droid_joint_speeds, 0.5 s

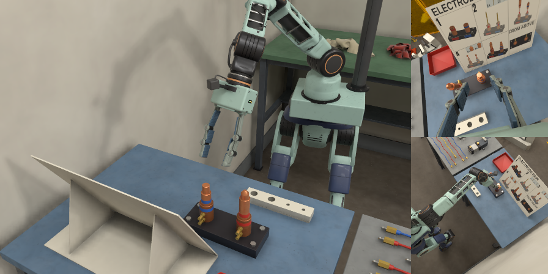R joints 53 45 62 78 -56 52 -147, 700 -206 214, 49 -16 -86, -30 -95 0, 60. Torso joints 324. Camera 1476 60 772, -80 -30 -53, -34 94 -3

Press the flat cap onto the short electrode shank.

[0.07, -0.10, 0.07, 0.04, 0.08, 0.05, -0.03, 0.57, 0.000]
